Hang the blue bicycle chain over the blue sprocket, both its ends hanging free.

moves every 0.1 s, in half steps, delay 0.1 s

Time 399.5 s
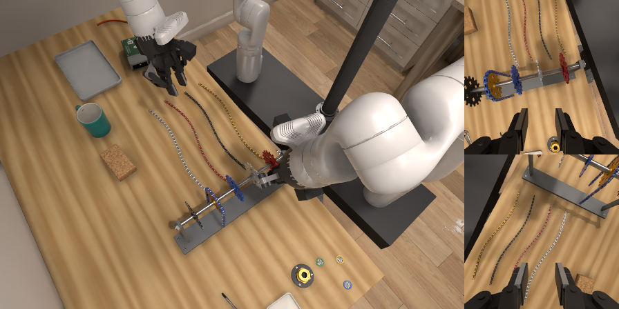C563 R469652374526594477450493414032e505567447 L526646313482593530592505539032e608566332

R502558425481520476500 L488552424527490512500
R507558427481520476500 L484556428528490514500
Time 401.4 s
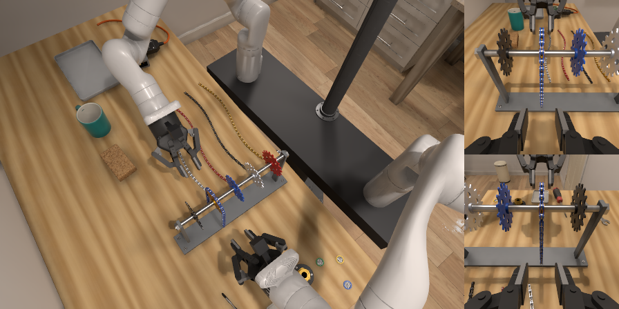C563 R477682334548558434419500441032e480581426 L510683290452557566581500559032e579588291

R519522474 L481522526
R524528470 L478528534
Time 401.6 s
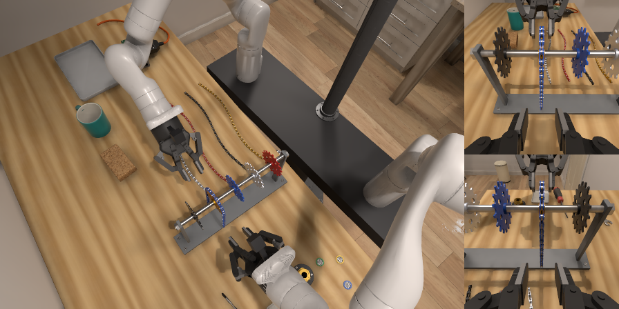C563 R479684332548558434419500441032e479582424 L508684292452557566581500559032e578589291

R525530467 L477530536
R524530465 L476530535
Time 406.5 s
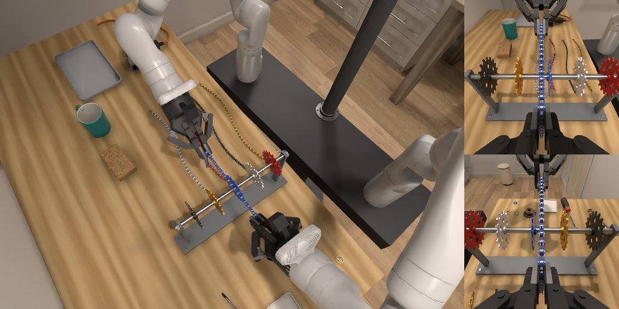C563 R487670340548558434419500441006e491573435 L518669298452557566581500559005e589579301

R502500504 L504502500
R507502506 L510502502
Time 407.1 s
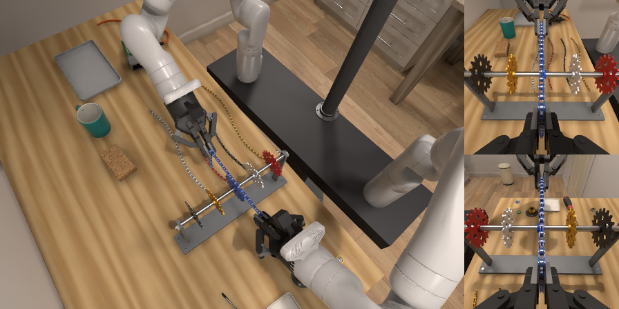C563 R490672342548558434419500441006e492573436 L520672300452557566581500559005e590578301

R499530503 L502530499
R498532501 L502532499
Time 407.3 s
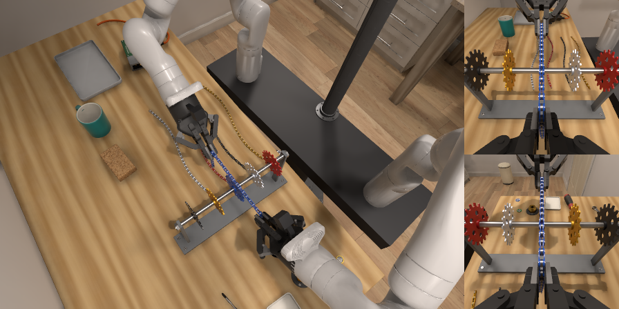C563 R490675342548558434419500441006e491573435 L521675300452557566581500559005e590579300

R501536497 L501536502e480512489
R503544497 L496544506
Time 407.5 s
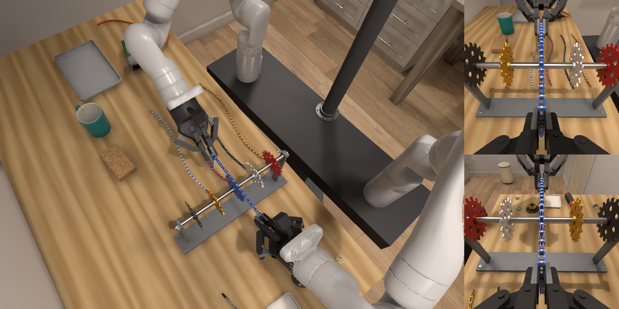C563 R490678342548558434419500441006e489574434 L521678300452557566581500559005e589580299

R509550490 L490552513
R515554480 L487552519
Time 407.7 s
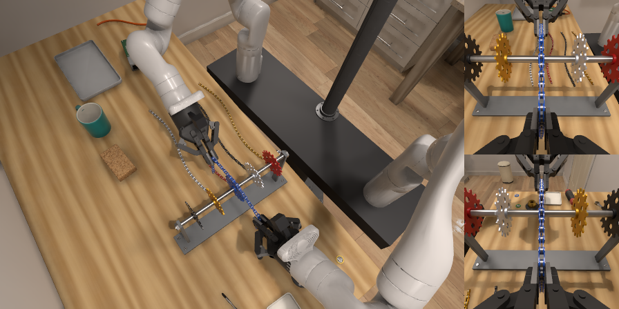C563 R491683341548558434419500441006e487576432 L520683301452557566581500559005e586581298

R521550473 L481550526
R526544469 L477544532
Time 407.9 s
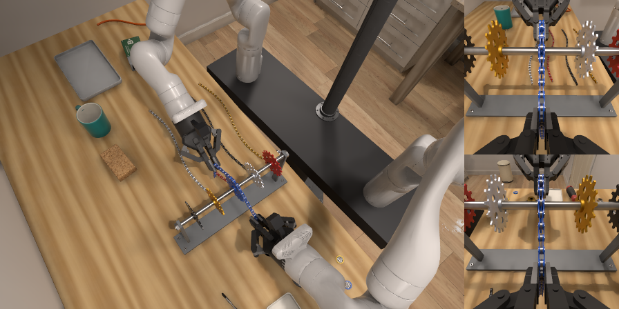C563 R493688338548557434419500441006e484578428 L518689303452557566581500559005e583583296

R529532466 L476530535
R529522466 L476518535
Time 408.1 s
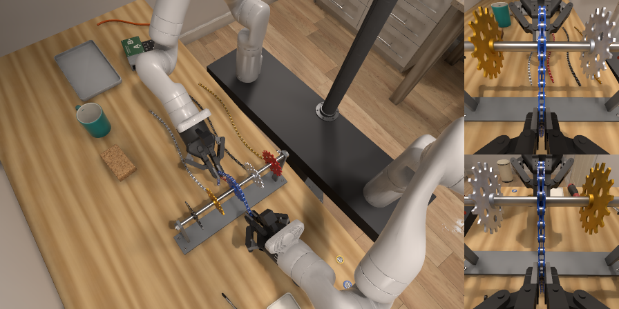C563 R496693334549557434419500441006e482582422 L515693308452557566581500559005e580586296

R523512472 L480510529
R515504480 L486504522
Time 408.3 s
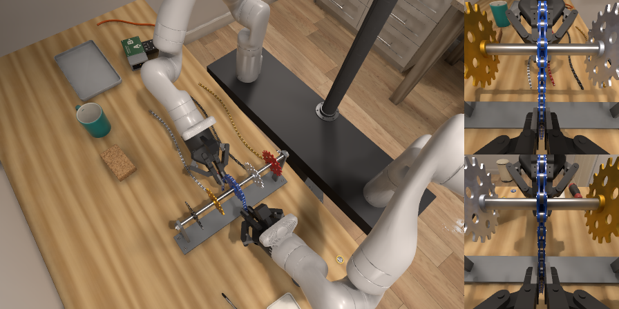C563 R499694331548557434419500441006e483583420 L512694312452557566581500559005e578586297

R509502490 L495502509
L498502505
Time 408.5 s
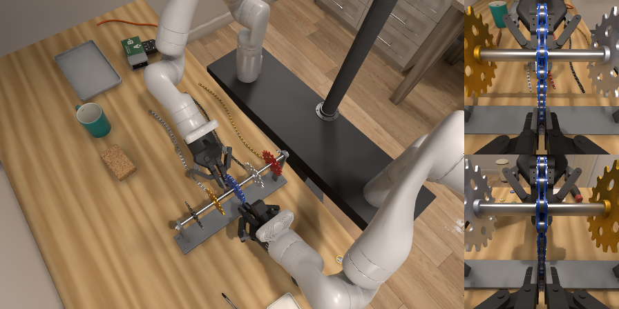C563 R500694329548558434419500441006e483583419 L512694313452557566581500559005e578586297

hold
hold
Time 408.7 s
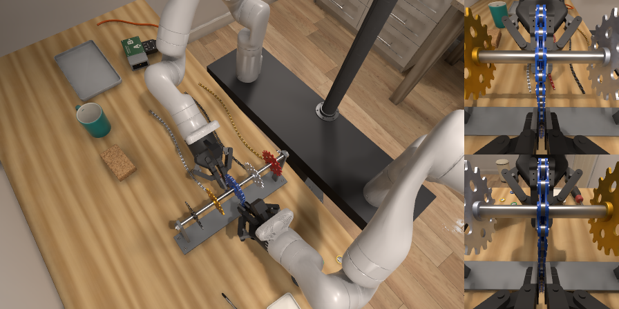C563 R500694329548557434419500441006e483583419 L512694313451557566581500559005e578585297

hold
hold
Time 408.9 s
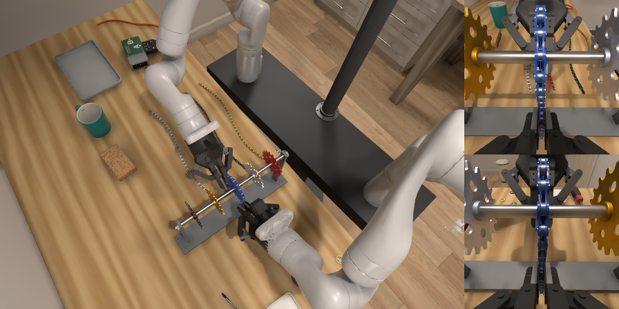C563 R500694329548557434419500441006e483583419 L512694313452557566581500559005e578585297

R500502500500500500527 L500502500500500500527
hold
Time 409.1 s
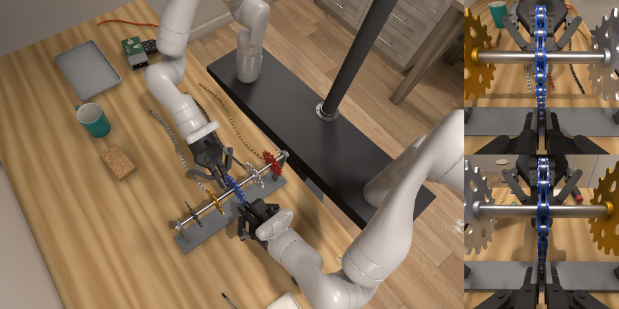C563 R500694329548557434419500441006e483583419 L512694313452557566581500559005e578585297

hold
hold
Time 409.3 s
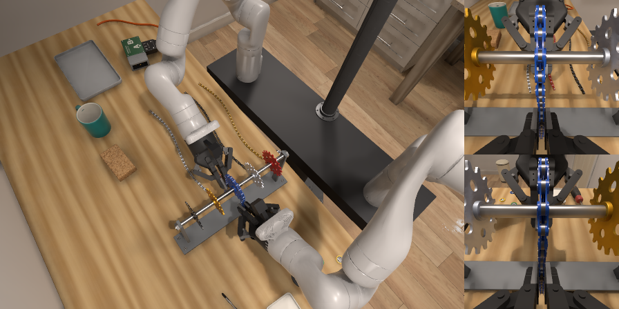C563 R500695329548557434419500441012e483583419 L512695313452557566581500559011e578586297

hold
hold
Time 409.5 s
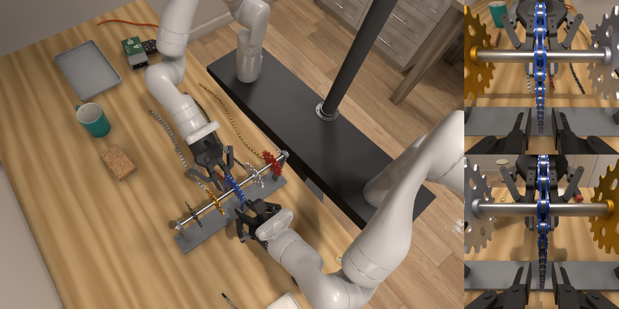C563 R500695329548557434419500441033e483583419 L512695313452557566581500559033e578586297

R498498501 L501498497
R496494506 L503494492
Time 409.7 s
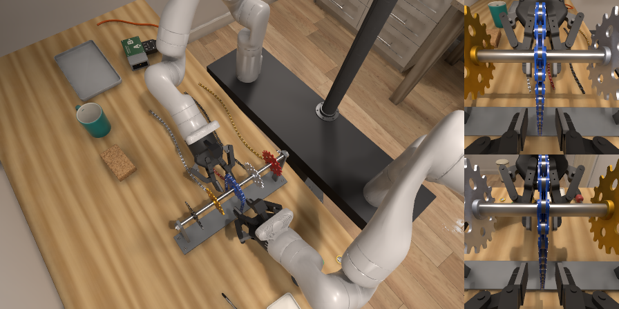C563 R500695329548557434419500441033e483583419 L512695313452557566581500559033e578586297

R489488514 L509488485
R479476527e510486522 L521476473
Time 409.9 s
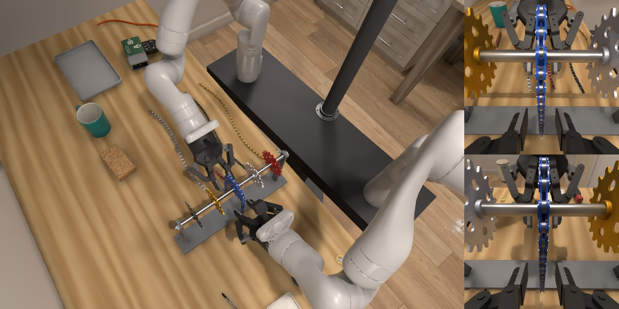C563 R499694330548557434419500441033e483583420 L512694312451557566581500559033e578585297

R469464540 L531466460
R464454551 L538454446
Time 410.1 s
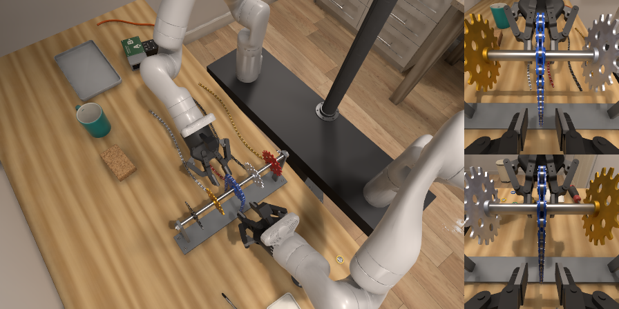C563 R496691334548557434419500441033e484581422 L515691309451557566581500559033e580585297

R458450558 L540450443e527488497
R459454555 L541452445
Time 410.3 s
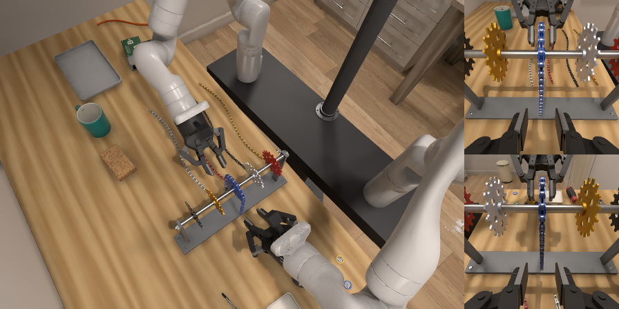C563 R491684342548557433419499441033e486576430 L520684301451557566580500559033e586582297

R467462545 L533462455
R478474529 L521474469
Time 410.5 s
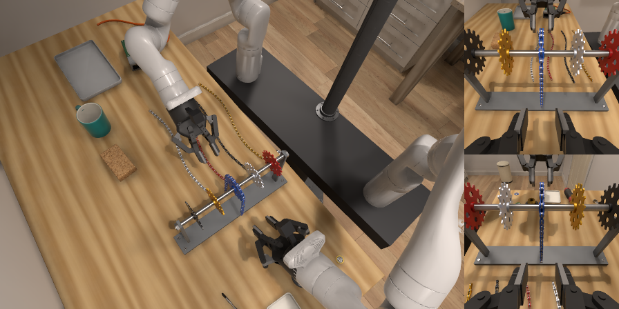C563 R487680347548557433419499441033e487575435 L524680295451557566580500560033e588581296

R486484517 L513484481
R494494507
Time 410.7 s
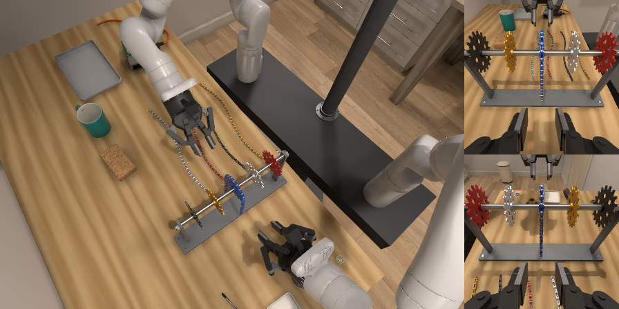C563 R486678348548557434419500441033e487574436 L526678294451557566581500559033e589581296

R497498503 L501498497
hold
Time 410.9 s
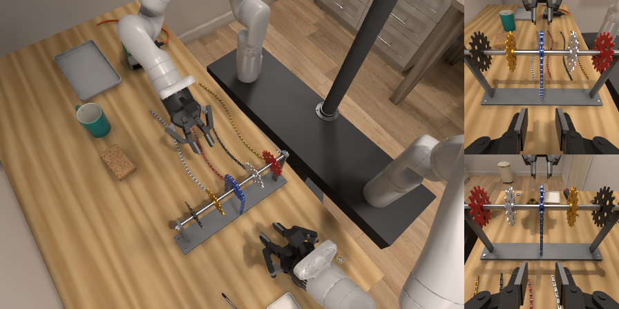C563 R485677349548557434419500441033e487574437 L526677293451557566581500559033e589581295

hold
hold
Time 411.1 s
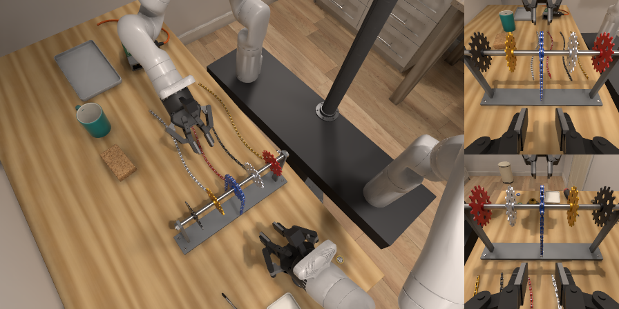C563 R485677349548557434419500441033e487574437 L526677293451557566581500559033e589581295

hold
hold
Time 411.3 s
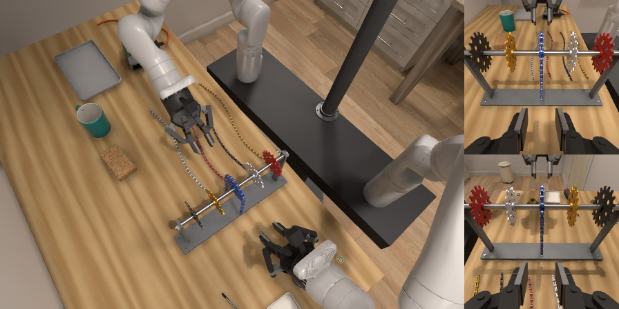C563 R485678349548557434419500441033e487574437 L526677293452557566581500559033e589581295

hold
hold
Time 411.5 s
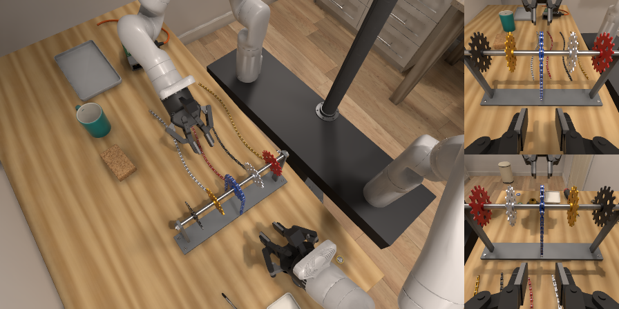C563 R485678349548557434419500441033e487574437 L526677293452557566581500559033e589581295

hold
hold
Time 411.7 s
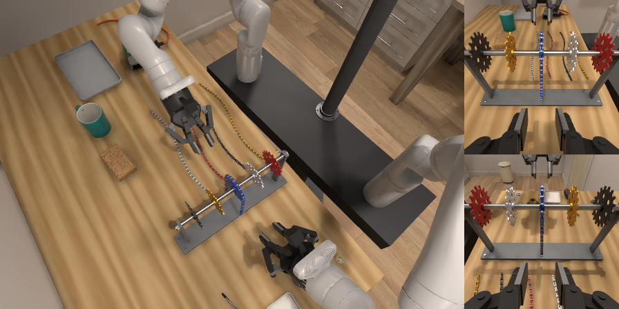C563 R485678349548557434419500441033e487574437 L526677293452557566581500559033e589581295

done
